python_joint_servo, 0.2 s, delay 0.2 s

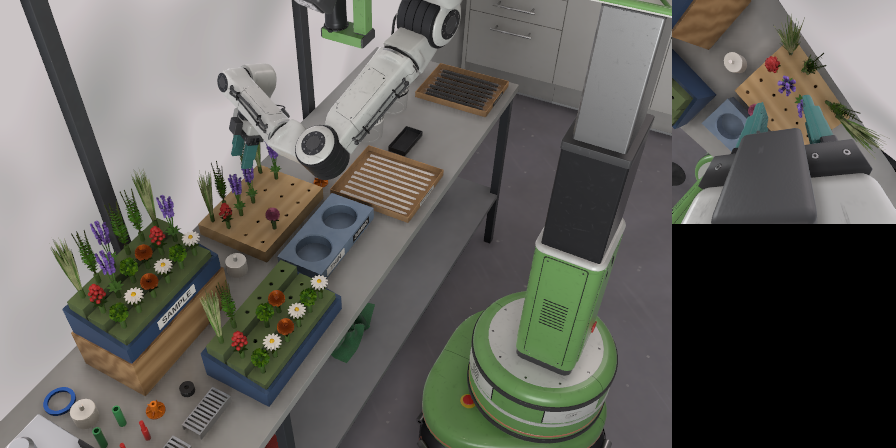R joints -80 59 91 106 -40 -95 -84, 748 206 988, 16 29 -94, 88 -48 0, 52. Torso joints 592. Base. Camera -285 1319 2192, 40 -59 -70, -85 -52 -5
arm.servo_j([-1.395, 1.026, 1.595, 1.849, -0.702, -1.662, -1.466])
arm.gripper.move(0.052)
torso.move(0.592)
base.move(0.000, 0.000, 0.000)

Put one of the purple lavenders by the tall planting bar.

arm.servo_j([-1.286, 1.005, 1.579, 1.819, -0.664, -1.682, -1.510])
